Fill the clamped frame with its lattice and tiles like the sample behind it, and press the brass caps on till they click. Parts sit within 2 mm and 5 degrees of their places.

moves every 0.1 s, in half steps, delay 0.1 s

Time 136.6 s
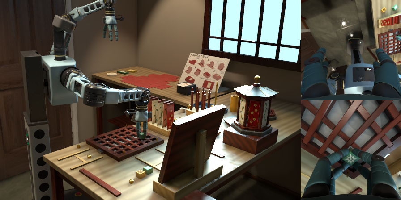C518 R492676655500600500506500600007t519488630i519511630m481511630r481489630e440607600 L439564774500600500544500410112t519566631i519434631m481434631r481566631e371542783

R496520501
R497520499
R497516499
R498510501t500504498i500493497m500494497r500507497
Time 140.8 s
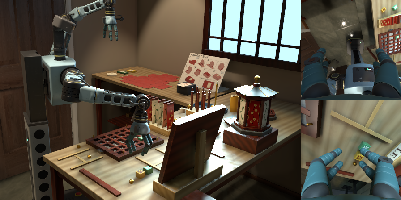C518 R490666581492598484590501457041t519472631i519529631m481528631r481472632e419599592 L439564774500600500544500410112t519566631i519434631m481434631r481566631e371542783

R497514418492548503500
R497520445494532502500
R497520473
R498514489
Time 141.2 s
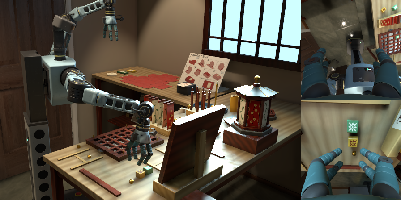C518 R490668566485598485571500429041t519472631i519529631m481528631r481472632e425601594 L439564774500600500544500410112t519566631i519434631m481434631r481566631e371542783

R497508499
R498502501500500500500
hold
hold
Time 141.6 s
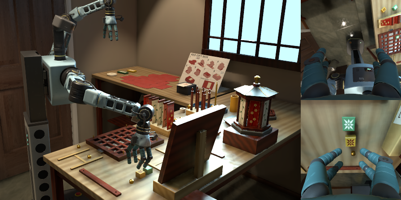C518 R489671564484598485569500427041t519472631i519529631m481528631r481472632e426602594 L439564774500600500544500410112t519566631i519434631m481434631r481566631e371542783

hold
R497510502
R497524502
R497542502
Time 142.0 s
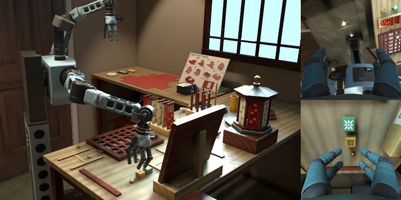C518 R490672564484598485569500427041t519472631i519529631m481528631r481472632e426602594 L439564774500600500544500410112t519566631i519434631m481434631r481566631e371542783

R497552502
R497546502
R498532501m500499499r500501499
R498516501t500504499i500494499m500493498r500507498
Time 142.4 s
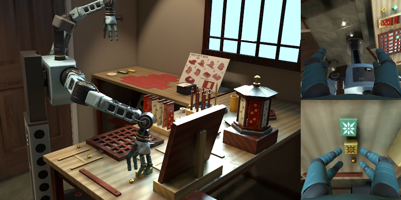C518 R489680564484598485569500427041t519472631i519529631m481528631r481472631e428603595 L439564774500600500544500410112t519566631i519434631m481434631r481566631e371542783

R498508501t500503500i500497500m500497500r500502500
Rt500504499i500495499m500494499r500506499
Rt500499501i500501501m500501501r500499501
Rt500499501i500500501
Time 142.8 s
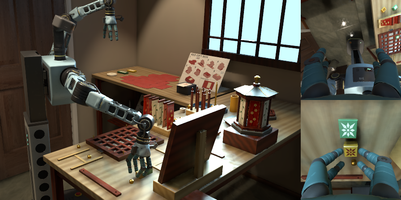C518 R490682564484598485569500427033t519475630i519525630m481523630r481476630e429603595 L439564774500600500544500410112t519566631i519434631m481434631r481566631e371542783

R497498502t500504501i500496501m500497501r500504501
Rt500505500i500495500r500505500
Rt500506500i500495500m500495500r500506500
Rt500501500i500499500m500495500r500506500
Rm500495500r500505500
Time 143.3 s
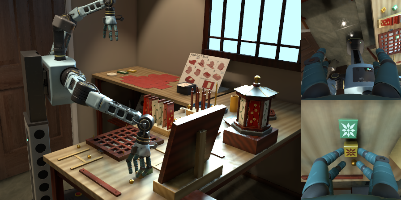C518 R490682565484598485569500427028t519478632i519522631m481521631r481480631e429603595 L439564774500600500544500410112t519566631i519434631m481434631r481566631e371542783

Rm500495500r500506500
Rm500495500r500506500
Rm500495500r500506500
Rm500495500r500506500
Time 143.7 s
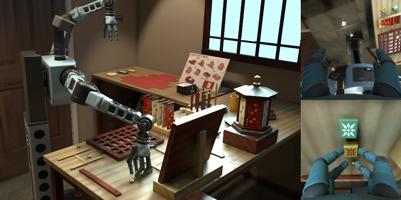C518 R489682565484598485569500427029t519478632i519523632m481515631r481487631e429603595 L439564774500600500544500410112t519566631i519434631m481434631r481566631e371542783

Rm500495500r500506500
Rm500495500r500506500
Rm500495500
Rt500502499i500498499r500501499
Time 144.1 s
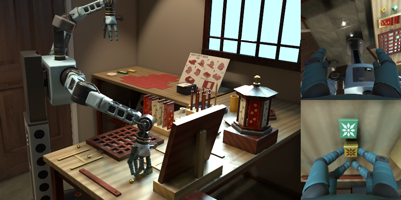C518 R489682565484598485569500427029t519478632i519523632m481509631r481493631e429603595 L439564774500600500544500410112t519566631i519434631m481434631r481566631e371542783

Rt500506498i500492498m500494497r500506497
Rt500510497i500485496m500488494r500513494
Rt500512496i500481493m500485491r500516491
Rm500486492
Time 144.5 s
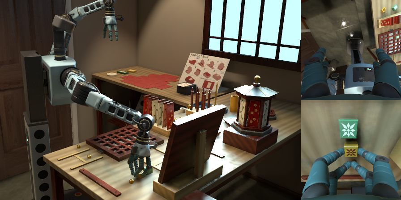C518 R489682564484598485569500427026t519480631i519521631m481507631r481495631e429603595 L439564774500600500544500410112t519566631i519434631m481434631r481566631e371542783

Rr500515492
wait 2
R498490501
R498482501
R497464502e490502495
R496448512
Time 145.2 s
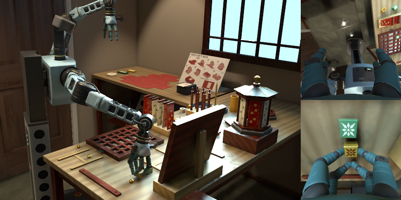C518 R490681565484598485569500427025t519480631i519521631m481507630r481496630e429603595 L439564774500600500544500410112t519566631i519434631m481434631r481566631e371542783

R492442543
R489446581
R484462618
R482478641
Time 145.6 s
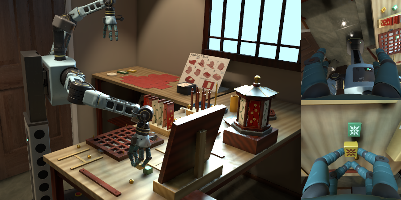C518 R489672571485598485569500427025t519480631i519521631m481507630r481496630e424602593 L439564774500600500544500410112t519566631i519434631m481434631r481566631e371542783

R479492657
R480498666
R479500669503500501500
R479500669e530514506
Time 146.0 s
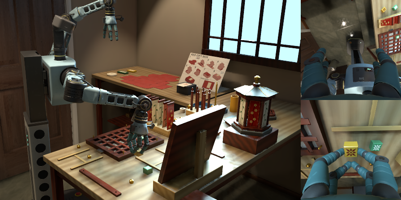C518 R486670596485597484569499428025t519480631i519521631m481507630r481496630e421600593 L439564774500600500544500410112t519566631i519434631m481434631r481566631e371542783

R478500667e543522510
R479500662
R481502646
R482508626
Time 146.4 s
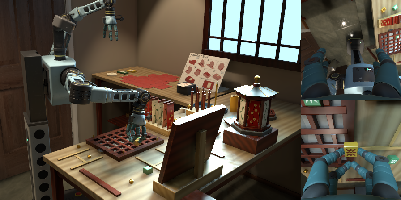C518 R483670625485598484569499428025t519480631i519521631m481507630r481496630e427603594 L439564774500600500544500410112t519566631i519434631m481434631r481566631e371542783

R485518591
R490526557
R493524529
R496516512
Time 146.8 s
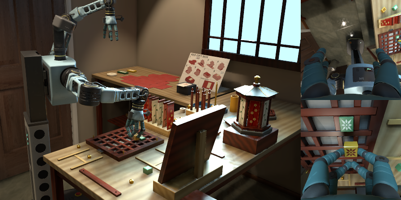C518 R481672642485598484569499428025t519480631i519521631m481507630r481496630e436605598 L439564774500600500544500410112t519566631i519434631m481434631r481566631e371542783

hold
hold
hold
R497502502
R497504502
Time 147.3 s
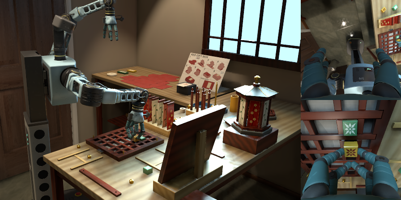C518 R481675644485598485569500428025t519480631i519521631m481507630r481496630e437606599 L439564774500600500544500410112t519566631i519434631m481434631r481566631e371542783

R497512502
R497516502
R498520501
R497520499
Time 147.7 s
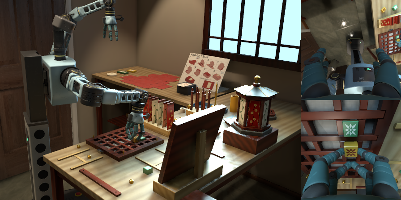C518 R481677644485598485569500428025t519480631i519521631m481507630r481496630e437606599 L439564774500600500544500410112t519566631i519434631m481434631r481566631e371542783

R497518499
R497512499t500508498i500486496m500489495r500511495
R498506501t500503499i500495498m500496498r500504498
R498508501t500499500i500501500m500501500r500499500
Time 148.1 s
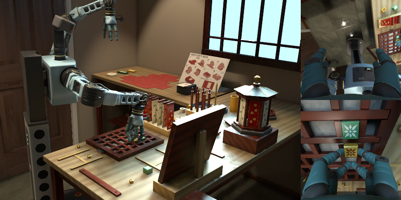C518 R481680644485598485569500428025t519480631i519521631m481507630r481496630e438606599 L439564774500600500544500410112t519566631i519434631m481434631r481566631e371542783

Rt500497500i500503500m500503500r500497500
Rt500494501i500505501m500506500r500494500
Rt500487500i500512500m500518500r500479500
Rt500485500i500513500m500517500r500480500
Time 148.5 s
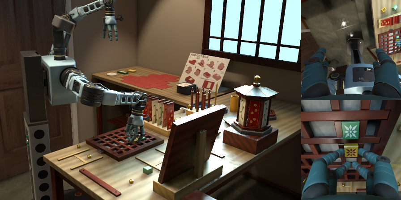C518 R481680644485598485569499428029t518478630i519523630m481510631r481492631e438606599 L439564774500600500544500410112t519566631i519434631m481434631r481566631e371542783

Rt500485501i500514501m500513500
Rt500495501i500513501r500493500
Rt500506501i500514502
Rt500509500i500513502
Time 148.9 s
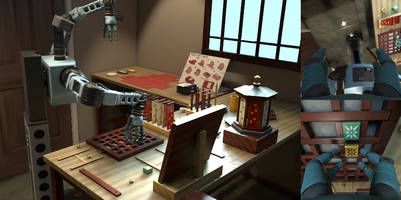C518 R481680644485598485569499428052t518464631i519532630m481527631r481473631e438606599 L439564774500600500545500410112t519566631i519434631m481434631r481566631e371542783

Ri500500501m500501500
Ri500491500
Rt500505499i500489500
Rt500505499
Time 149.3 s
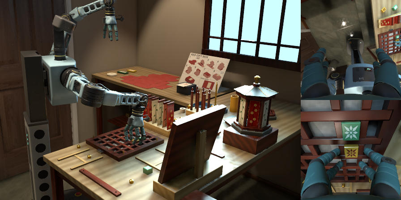C518 R481681644485598485569500428051t518469631i519536631m481528631r481473631e438606599 L439564774500600500544500410112t519566631i519434631m481434631r481566631e371542783

Rt500505499i500492499
Ri500492499
Rt501504500i500492499
Ri500493499
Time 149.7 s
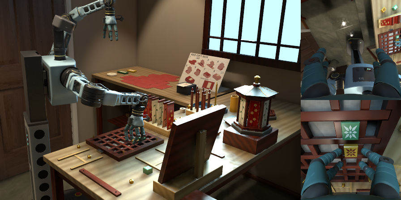C518 R481680644485598485569500428041t518473630i519530631m481528631r481473631e438606599 L439564774500600500544500410112t519566631i519434631m481434631r481566631e371542783

hold
Rt500502501i500495500
Rt500501501
hold
R497496499t500501500
R497486499t500502500i500497500m500495500r500505500
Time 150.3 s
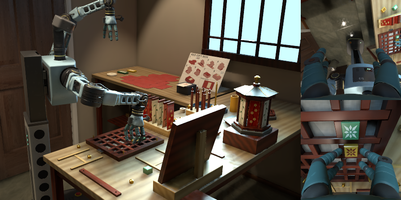C518 R481680644485598485569500428039t519473632i519528631m481528631r481473631e438606599 L439564774500600500544500410112t519566631i519434631m481434631r481566631e371542783

R496464498500502500500t500501500i500499500
R499444491501506497500r500505500
R509434458502516496500i500501500m500496500r500505500
R521440419504526495500m500496501
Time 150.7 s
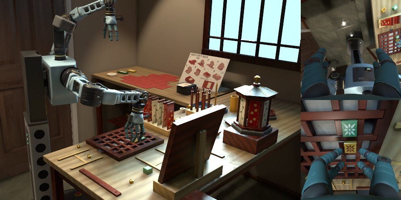C518 R481675643485598486568500427036t519474632i519527631m481524631r481477631e436605598 L440564774500600500544500410112t519566631i519434631m481434631r481566631e371542783

R534458380507540493500t500505499i500494499m500496499r500504499
R539476355508550490500t500506500i500495500m500498500r500501500e441488479
R544490340506558487500t500506500i500495500
R545496335505562485500t500501500i500498500
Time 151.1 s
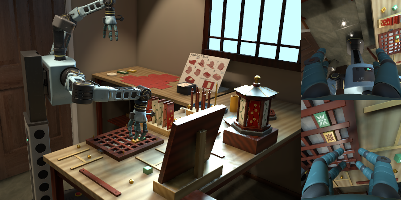C518 R486667626486599493551501414030t519478631i519524631m481520631r481481631e427602594 L439564774500600500544500410112t519566631i519434631m481434631r481566631e371542783

R544498333503562483500t500504498i500493498m500493498r500507498
R544498337501558483500t500501500i500497500m500499500r500501500
R540500349499550484500r500499500
R533506368497542488500
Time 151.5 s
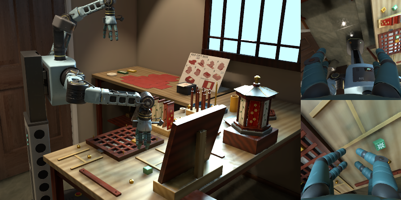C518 R495667597494600500517501401021t519482630i519519630m481517630r481484630e422601593 L439564774500600500544500410112t519566631i519434631m481434631r481566631e371542783

R525514403496530491500
R517522434496520493500
R508522468
R503516486
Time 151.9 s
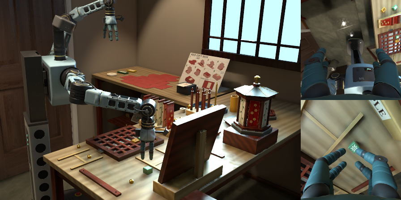C518 R500669578499600501496501400022t519481631i519519631m481518631r481481631e426602594 L439564774500600500544500410112t519566631i519434631m481434631r481566631e371542783

R499508498499500498500
hold
hold
hold
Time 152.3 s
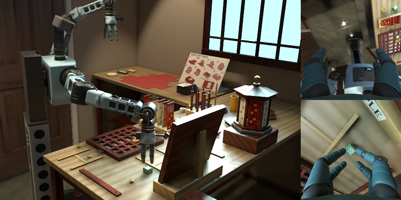C518 R501671576500600500495500400022t519481631i519519631m481518631r481481631e427603594 L439564774500600500544500410112t519566631i519434631m481434631r481566631e371542783

R498512501
R498526501500502500500
R499544503
R498552501500504500500
R498546501
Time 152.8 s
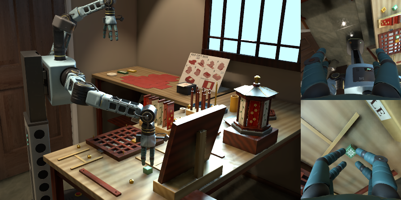C518 R501676576500600500494500400022t519481631i519519631m481518631r481481631e428603595 L439564774500600500544500410112t519566631i519434631m481434631r481566631e371542783

R497532502t500503500i500497500m500498500r500503500
R497516502t500504499i500495499m500496499r500504499
R496508501t500502500i500498500m500498500r500503500
Rt500503499i500496499m500496499r500503499
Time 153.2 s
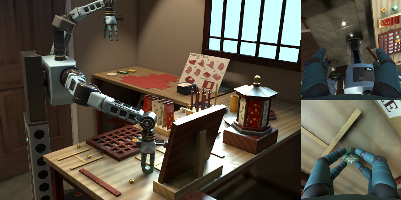C518 R501682576500600500493500400017t519483631i519517631m481517631r481483631e430604595 L439564774500600500544500410112t519566631i519434631m481434631r481566631e371542783

Rt500499500i500501500m500501500r500499500
R498498501t500500501i500501501m500501501r500500501
Rt500504501i500496501m500497501r500503501
Rt500505500i500496500
Rt500506500i500494500m500495500r500505500
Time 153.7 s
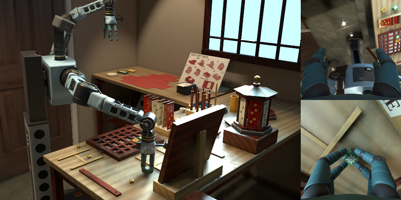C518 R501683576500600500493500400014t519485632i519515631m481515631r481485631e430604595 L439564774500600500544500410112t519566631i519434631m481434631r481566631e371542783

Rt500502500i500497500m500499500r500505500
Rt500503498i500495498m500496498r500504498
Rt500506497i500490496m500490496r500508496
Rt500509495i500486493m500485493r500512494
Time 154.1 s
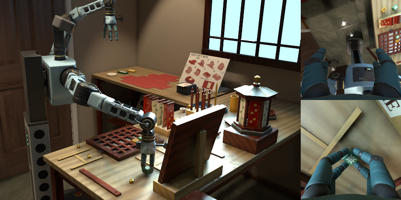C518 R501683577500600500493500400008t519488632i519513632m481514632r481488631e430604595 L439564774500600500544500410112t519566631i519434631m481434631r481566631e371542783

Rt500508496i500487494m500486494
Rm500488495
Rt499507497
hold
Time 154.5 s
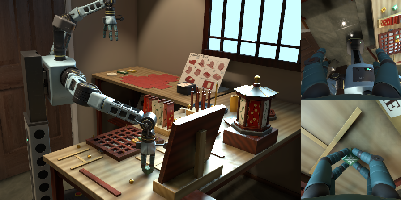C518 R501683577500600500493500400004t519490630i519511631m481512631r481488630e430604595 L439564774500600500544500410112t519566631i519434631m481434631r481566631e371542783

hold
R498490501
R498482501
R497464502
R491450508e478496493
R475442535500498500500e458492487
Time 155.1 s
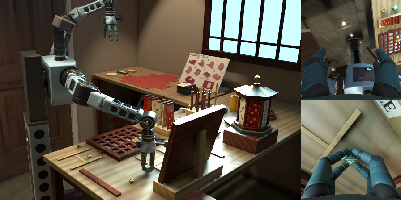C518 R501681577500600500493500400005t519490630i519511631m481512631r481488630e429604595 L439564774500600500544500410112t519566631i519434631m481434631r481566631e371542783

R457446566
R439462600500496500500
R424478621
R417490636501496502500
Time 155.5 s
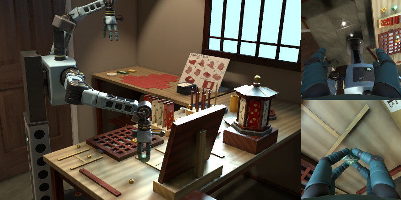C518 R495672586500600499494499400005t519490630i519511631m481512631r481489630e420601593 L439564774500600500544500410112t519566631i519434631m481434631r481566631e371542783

R411496642e439486494
R411498642502496503500
R413500638
R422504622501496502500
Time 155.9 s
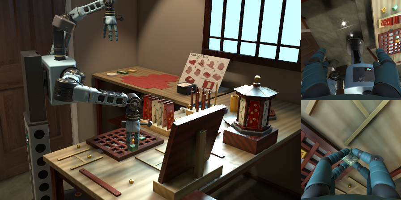C518 R481671609501600499496499400005t519490630i519511631m481512631r481489630e408598591 L439564774500600500544500410112t519566631i519434631m481434631r481566631e371542783

R432510604
R451518575e500502500
R469524547
R485524524
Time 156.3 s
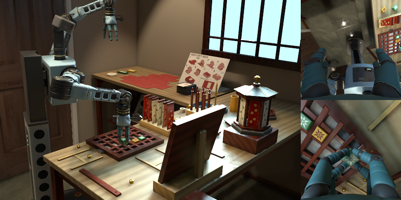C518 R470672628501600498498498400004t519490630i519511631m481512631r481489630e406596591 L439564774500600500544500410112t519566631i519434631m481434631r481566631e371542783

R492518510
R496508505
Rt500506498m500488495
hold
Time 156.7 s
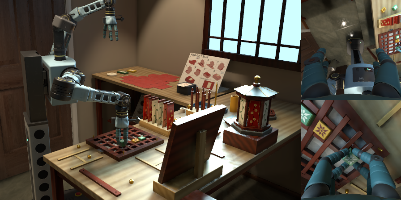C518 R468676631500600499498499400004t519490630i519511631m481512631r481489630e407597591 L439564774500600500544500410112t519566631i519434631m481434631r481566631e371542783

hold
hold
R497500499
R497504499499500503500
R497510499
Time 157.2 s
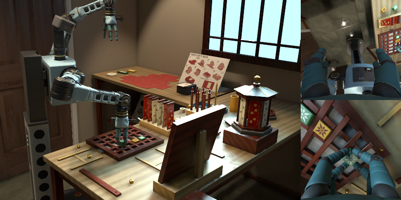C518 R468676631500600499498499400005t519490630i519511631m481511630r481488630e407597591 L439564774500600500544500410112t519566631i519434631m481434631r481566631e371542783

R498514501
R498518501
R498518501
R497514502
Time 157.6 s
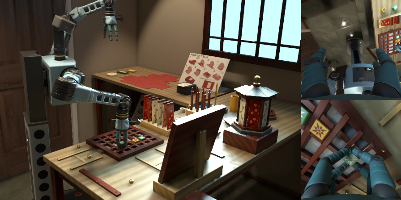C518 R468678631498600499498499400005t519490630i519511631m481511630r481488630e409597591 L439564774500600500544500410112t519566631i519434631m481434631r481566631e371542783

R497510502t500505498i500491496m500491496r500509496
R498506501t500502500i500497499m500497499r500503499
R497504499t500499500i500501500m500501500r500499500
Rt500497500i500503500m500503500r500497500
